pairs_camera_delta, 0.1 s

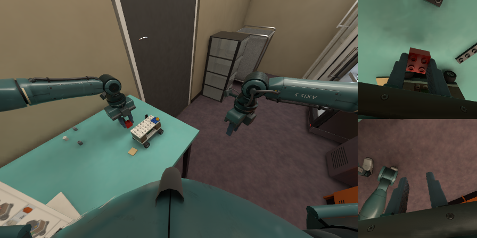R 222 47 495, 1 70 71, 80 -43 42, 30. L -250 20 584, 1 69 72, 67 -54 51, 31. Base. Head -3 46. Camera 500, 0 -70 -72

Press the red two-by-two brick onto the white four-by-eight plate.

R: position x=+0 y=+0 z=+0 | L: position x=+22 y=-19 z=-36 rotation rx=-0.5 ry=-1.4 rz=-1.4 grip=-31
